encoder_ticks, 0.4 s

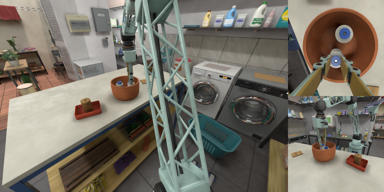R joints 28 29 87 0 64 88, 735 -377 146, 0 0 -100, 90 -44 0, 33. Torso joints 144. Camera 44 147 527, 60 -59 -53, -70 -71 0
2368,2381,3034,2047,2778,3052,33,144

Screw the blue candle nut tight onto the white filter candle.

2368,2381,3034,2048,2778,3483,24,144
